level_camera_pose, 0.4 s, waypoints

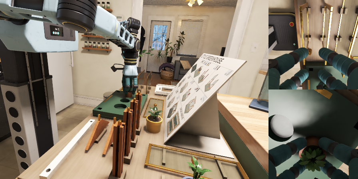R -11 225 680, 1 100 0, -29 0 96, 15, tips 19 -16 129, 19 15 129, -19 15 129, -19 -16 130. L -23 102 903, -4 98 -17, 97 0 -23, 14, tips 19 15 131, 19 -15 131, -19 -15 131, -19 15 131. Base. Camera 295, 2 30 95, 100 -7 0
R497556420501600500471500596015t500500500i500500500m500500500r500500500 L494526476496598483597500477014t500500500i500500500m500500500r500500500 B500500500

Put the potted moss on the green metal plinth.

R497556420501600500471500596026t500495501i500506500m500505500r500495501 L494526476496598483597500477015
